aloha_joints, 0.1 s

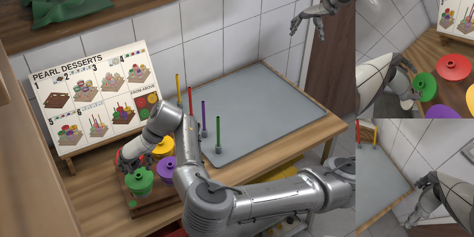R joints 74 68 -41 86 -97 80 -167, 675 -272 246, 0 0 -100, 94 34 0, 104, tips 9 -10 133, 25 112 135, 6 113 135, -11 113 131. L joints 87 100 -90 115 67 -91 109, 545 603 170, 0 2 -100, -26 -97 -2, 34, tips 13 -16 134, 23 -86 136, 7 -47 71, -11 -45 63. Torso joints 576. Base. Camera -228 864 1112, 64 -36 -68, -55 -83 -8
[1.525, 1.754, -1.567, 2.010, 1.169, -1.582, 1.897, 0.33, 0.013, -0.016, 0.134, 0.023, -0.086, 0.136, 0.007, -0.047, 0.071, -0.011, -0.045, 0.063, 1.286, 1.190, -0.714, 1.497, -1.690, 1.394, -2.915, 1.00, 0.009, -0.010, 0.133, 0.025, 0.112, 0.135, 0.006, 0.113, 0.135, -0.011, 0.113, 0.131, 0.576, 0.000, 0.000, 0.000]

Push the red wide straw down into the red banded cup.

[1.539, 1.728, -1.552, 2.005, 1.180, -1.604, 1.892, 0.23, 0.014, -0.025, 0.134, 0.016, -0.080, 0.136, 0.006, -0.047, 0.080, -0.011, -0.044, 0.071, 1.286, 1.190, -0.714, 1.497, -1.690, 1.394, -2.916, 1.00, 0.009, -0.010, 0.133, 0.025, 0.112, 0.135, 0.007, 0.113, 0.135, -0.011, 0.113, 0.131, 0.576, 0.000, 0.000, 0.000]
